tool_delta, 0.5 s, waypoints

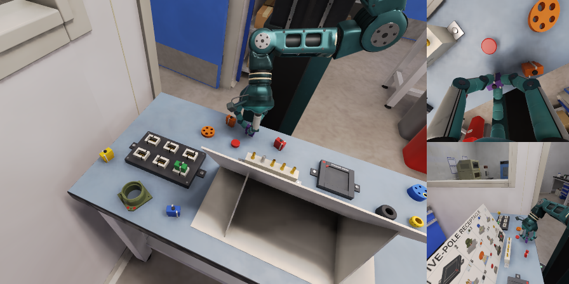R 153 506 488, 2 100 -1, -7 1 100, 14, tips 0 -16 151, 12 7 151, -13 7 152. Base. Camera 547, 6 77 63, 100 -7 0

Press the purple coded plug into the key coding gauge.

R597474422504506489486t500517491i480489487m521486486
